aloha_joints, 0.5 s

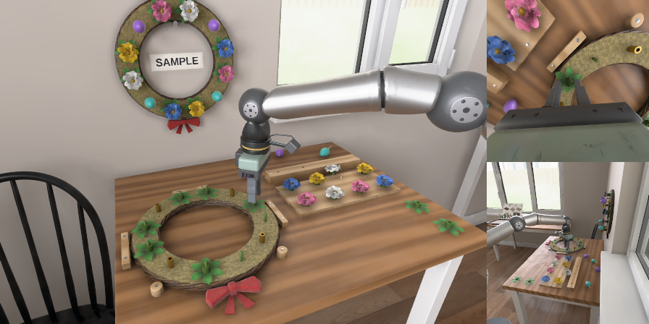R joints -7 63 -1 40 1 77 -3, 751 81 54, 0 0 -100, -16 99 0, 27. Torso joints 410. Base. Camera 483 645 454, 42 -79 -45, -88 -47 0
[-0.120, 1.098, -0.020, 0.697, 0.020, 1.342, -0.057, 0.24, 0.410, 0.000, 0.000, 0.000]

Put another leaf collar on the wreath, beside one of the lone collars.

[-0.070, 0.756, -0.037, 1.286, 0.029, 1.095, -0.055, 0.24, 0.410, 0.000, 0.000, 0.000]
